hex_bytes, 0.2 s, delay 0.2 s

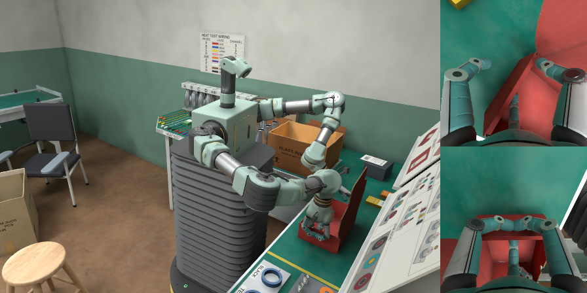R 362 755 874, 0 100 2, -38 -1 93, 4, tips 0 -7 132, 4 2 133, -16 9 132. L 526 741 1055, 57 76 -30, 38 -57 -73, 86, tips 0 50 147, 43 -25 147, -46 -25 146. Base. Camera 801, 1 41 91, 100 -1 0

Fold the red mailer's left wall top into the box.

8097F7803800800800FFF8008008008008008008008008007F37F67FC80183F7BD88680080080080080080080F7E6805800800800
